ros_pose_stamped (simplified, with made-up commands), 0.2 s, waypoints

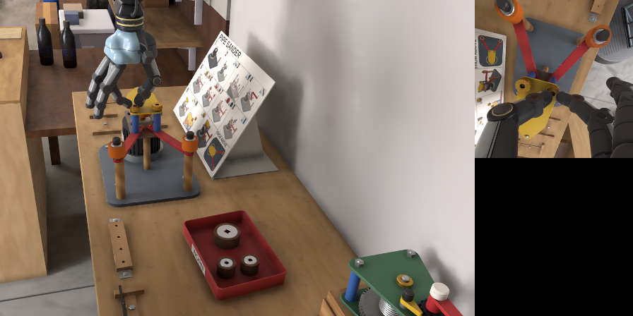R 621 -48 1051, 1 0 -100, -89 46 -1, 5, tips 0 -14 172, 30 95 176, 0 14 175, -30 96 176. Camera -219 -833 1572, 75 43 -51, 53 -84 7
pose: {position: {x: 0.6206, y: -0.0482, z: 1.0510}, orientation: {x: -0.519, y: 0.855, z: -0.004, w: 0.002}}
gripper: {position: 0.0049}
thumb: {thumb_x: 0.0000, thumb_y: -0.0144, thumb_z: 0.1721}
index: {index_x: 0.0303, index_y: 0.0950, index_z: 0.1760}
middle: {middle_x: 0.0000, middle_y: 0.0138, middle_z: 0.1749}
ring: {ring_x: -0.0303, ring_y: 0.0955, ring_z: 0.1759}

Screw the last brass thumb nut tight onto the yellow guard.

pose: {position: {x: 0.6210, y: -0.0494, z: 1.0479}, orientation: {x: -0.521, y: 0.854, z: -0.004, w: 0.000}}
gripper: {position: 0.0000}
thumb: {thumb_x: 0.0000, thumb_y: -0.0100, thumb_z: 0.1700}
index: {index_x: 0.0303, index_y: 0.0991, index_z: 0.1740}
middle: {middle_x: 0.0000, middle_y: -0.0013, middle_z: 0.1678}
ring: {ring_x: -0.0303, ring_y: 0.0997, ring_z: 0.1745}
